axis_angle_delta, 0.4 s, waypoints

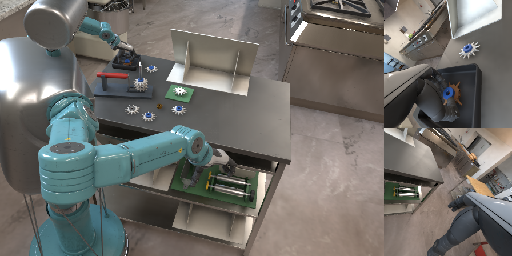R 386 -442 197, 0 0 -100, 100 0 0, 96, tips 15 -12 123, 21 106 124, 4 106 125. L 474 568 8, 0 0 -100, -98 -19 0, 14, tips 17 -26 106, 18 -66 107, 6 -43 74. Base. Camera 2 -919 904, 40 64 -66, 88 -46 9

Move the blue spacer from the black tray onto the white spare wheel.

right position: 0.0 0.0 0.0
left position: 0.0 0.0 0.7; gripper: 1.4; thumb: 0.0 0.0 -0.1; index: 0.0 0.3 -0.1; middle: 0.0 0.0 -0.1
base: 0.0 0.0 0.0
